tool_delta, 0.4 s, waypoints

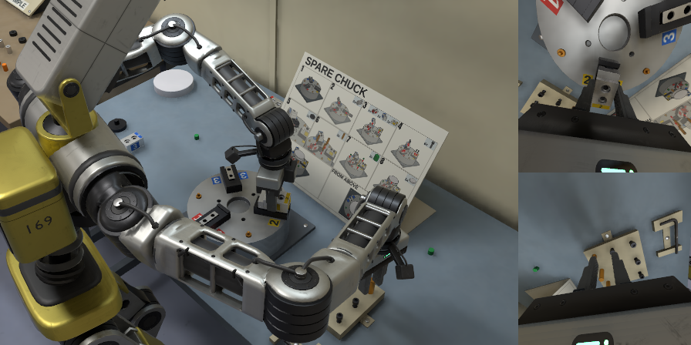R 207 929 694, 1 100 0, -82 1 -57, 26. L 27 909 903, 2 100 8, 27 -8 96, 34. Base. Camera 1032, 0 68 74, 100 1 0

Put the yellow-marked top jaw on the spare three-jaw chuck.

R500500500 L500502503508500500490 B500500500
